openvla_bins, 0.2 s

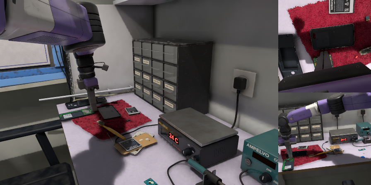R -201 69 908, 10 94 34, 49 25 -83, 1. Camera 367, -3 -95 -31

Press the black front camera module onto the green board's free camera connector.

128 125 127 129 130 128 51
